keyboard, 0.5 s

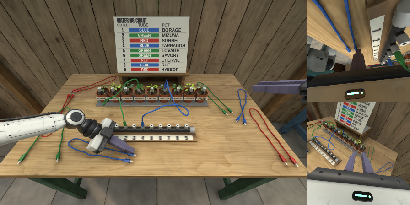R 380 287 363, -45 56 70, 84 0 54, 24. L -102 546 246, 71 69 -13, 19 -1 98, 0. Base. Head 0 45. Camera 574, 0 71 70, 100 0 0

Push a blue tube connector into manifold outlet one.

L> a1 r9 z15
